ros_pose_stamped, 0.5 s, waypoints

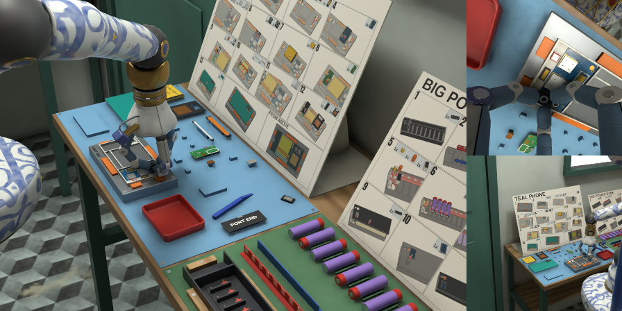R 423 -92 30, 0 0 -100, 1 100 0, 16, tips 0 -15 132, 14 8 133, -14 8 133. Base. Camera 40 -1073 717, 42 74 -53, 87 -49 0
pose: {position: {x: 0.4225, y: -0.0920, z: 0.0298}, orientation: {x: -0.003, y: -1.000, z: -0.002, w: 0.001}}
gripper: {position: 0.0160}
thumb: {thumb_x: 0.0000, thumb_y: -0.0155, thumb_z: 0.1325}
index: {index_x: 0.0145, index_y: 0.0080, index_z: 0.1327}
middle: {middle_x: -0.0140, middle_y: 0.0079, middle_z: 0.1326}
base: {forward: 0.0000, left: 0.0000, turn_left: 0.000}

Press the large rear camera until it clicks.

pose: {position: {x: 0.4226, y: -0.0919, z: 0.0377}, orientation: {x: -0.005, y: -1.000, z: 0.001, w: 0.000}}
gripper: {position: 0.0180}
thumb: {thumb_x: 0.0000, thumb_y: -0.0171, thumb_z: 0.1325}
index: {index_x: 0.0149, index_y: 0.0082, index_z: 0.1327}
middle: {middle_x: -0.0145, middle_y: 0.0082, middle_z: 0.1327}
base: {forward: 0.0002, left: 0.0006, turn_left: 0.000}
